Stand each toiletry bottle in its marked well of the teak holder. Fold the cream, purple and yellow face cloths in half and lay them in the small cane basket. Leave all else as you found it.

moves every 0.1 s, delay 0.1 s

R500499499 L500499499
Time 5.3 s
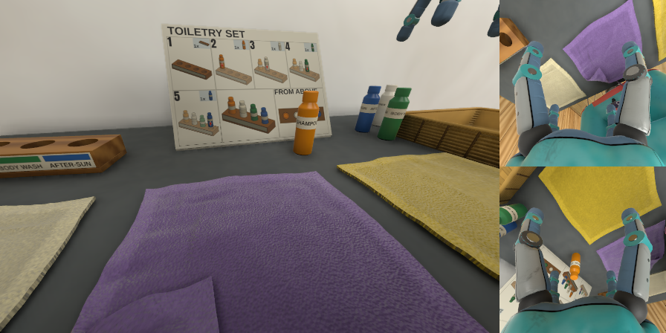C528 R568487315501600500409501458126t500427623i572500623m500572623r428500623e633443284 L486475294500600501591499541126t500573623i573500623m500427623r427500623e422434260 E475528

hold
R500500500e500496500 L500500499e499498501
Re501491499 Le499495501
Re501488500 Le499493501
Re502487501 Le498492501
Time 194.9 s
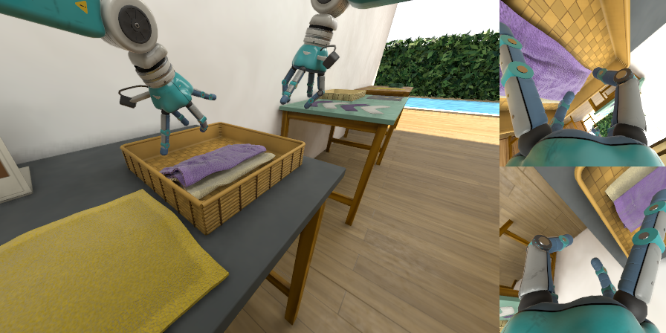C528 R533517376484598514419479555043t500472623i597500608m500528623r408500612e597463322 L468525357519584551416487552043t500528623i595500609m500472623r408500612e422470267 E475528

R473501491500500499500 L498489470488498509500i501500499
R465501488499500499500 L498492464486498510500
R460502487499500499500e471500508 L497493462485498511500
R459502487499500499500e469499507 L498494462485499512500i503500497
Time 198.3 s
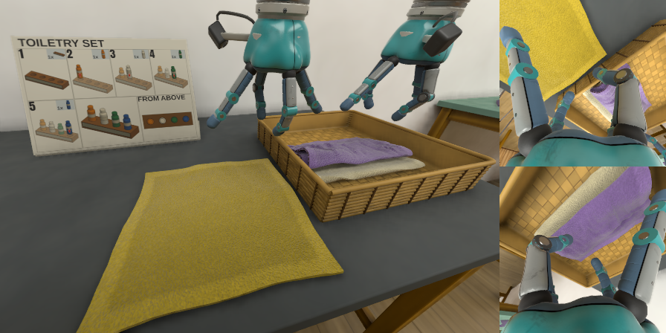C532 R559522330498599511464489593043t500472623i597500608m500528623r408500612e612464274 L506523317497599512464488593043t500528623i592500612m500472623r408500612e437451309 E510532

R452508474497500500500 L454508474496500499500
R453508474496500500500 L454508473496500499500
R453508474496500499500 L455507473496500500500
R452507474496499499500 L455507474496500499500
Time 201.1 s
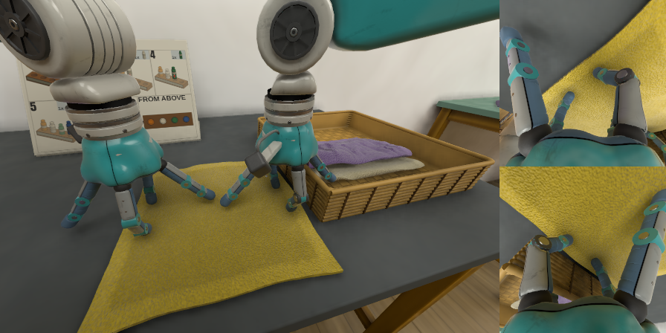C532 R516549306507600503470499595043t500472623i597500608m500528623r408500612e581478286 L465548296500600501470499596043t500529623i592500612m500472622r408500612e400464303 E510532

Rt500504500m500496500 L500502500t500483494i502500498m500523491r498500499
Rt500504500 Lt500473486i499500501m500537478r501500501
Rt500505500 Lt500468480i495500504m500540470r505500504
Rt500501500m500495500 Lt500478486i495500504m500527480r506500505
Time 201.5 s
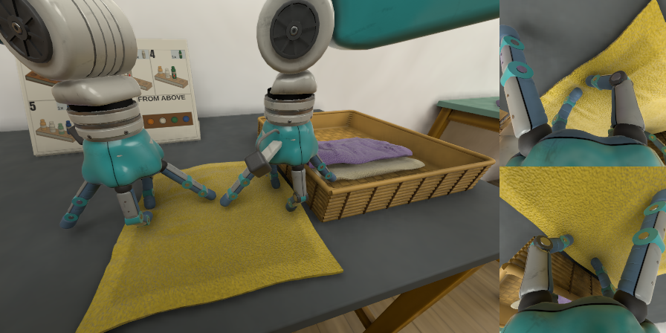C532 R516549305507600503470500595041t500473624i597500608m500528623r408500612e581478286 L465549296500600500470500596000t500510615i592500612m500496612r408500612e400465303 E510532

Lt500484491i495500504m500519487r506500504
Rt500508497m500490497 Lt500484490i495500504m500520486r505500503
Rt500522490i497500502m500472486r498500498 Lt500481487i495500503m500522483r504500503
Rt500532481i495500505m500460472r501500501 L499499499t500479485i497500502m500524481r506500503
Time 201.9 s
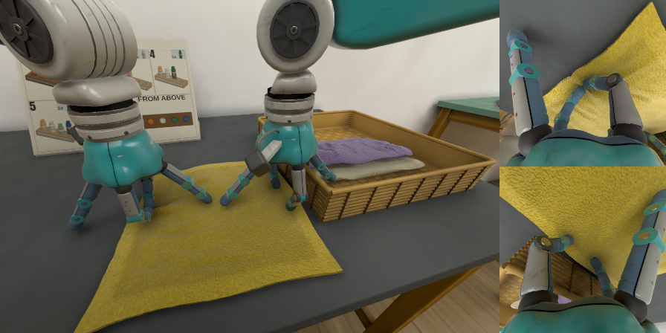C532 R516550305507600503470500595026t500480621i596500609m500520621r408500612e581478286 L465549296500600500470500595000t500510618i586500617m500497614r414500617e400465303 E510532

Rt500529481i495500504m500463471r503500502 Lt500477484i498500501m500525480
Rt500518488i495500504m500476482r504500503 Lt500475483i496500502m500526478r503500502
Ri495500504r504500503 Lt500474481m500527476r504500502
Rt500519487i495500504m500475480r506500504 Lt500473480i496500502m500528474r505500502
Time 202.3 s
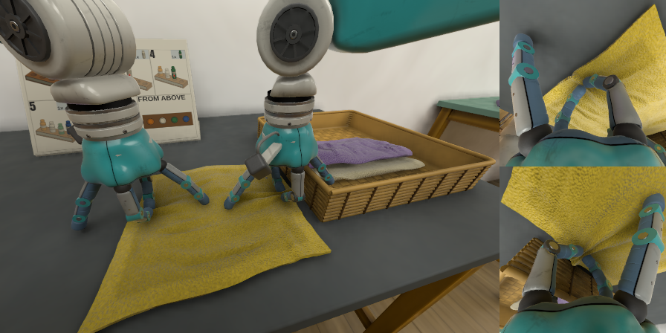C532 R516550305507600502470500595002t500491618i590500614m500507615r412500615e581478286 L465549296500600500470500595000t500509621i582500619m500497616r418500619e400464303 E510532

Rt500523484i494500504m500472478r504500503 Lt500473479i496500502m500529473r502500501
Rt500524483i494500504m500472477r502500501 Lt500473478i496500502m500530471r503500501
Rt500525482m500471475r501500501 Li496500502r503500501
Rt500526481i495500503m500469473r501500500
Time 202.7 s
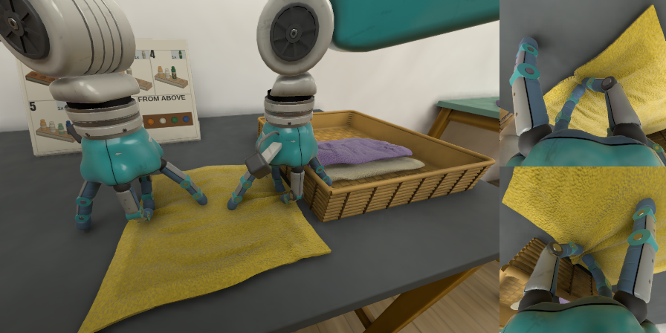C532 R516550305507600502470500595002t500492620i585500617m500507618r417500619e581478286 L465548296500600501470500595000t500507621i578500621m500496618r422500621e400464303 E510532

R500498500500500501500t500526480m500468472r499500499 L500500499i498500501m500531469r502500501
R500490500499500503500t500526478m500468470 L500494499
R500483500499500505500i496500502m500467468 L500487499
R500476500499500504500t500526477m500466468 L500479499i499500500
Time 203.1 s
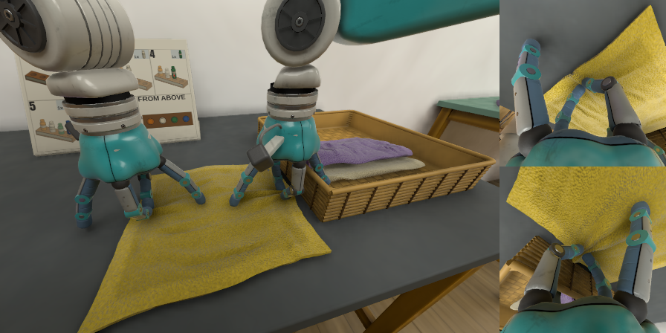C532 R516546305503600501470500595001t500493621i581500619m500508619r420500620e583477285 L465546296500600500470500595000t500508621i576500622m500496618r424500622e400463303 E510532

R500471499499500503500i497500501e506484500 L501472499
R500463499i497500501e505478500 L501464500
R500455499i497500501e502474500 L500456500
R500450499i497500501 L500451499
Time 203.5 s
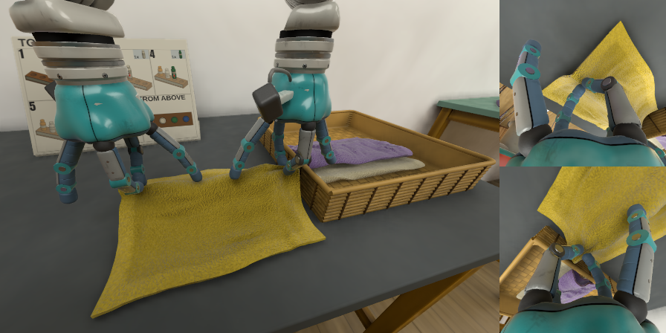C532 R516531305500600500470500595001t500493621i577500621m500508620r420500621e586468285 L465531296500600500470500595000t500508621i575500622m500496618r424500622e397453300 E510532

R499448498 L500449499e493470488
R500448499 L500448499e493469486
R503450502 L503450503
R511458513502499501500 L512458513502500500500m500528472
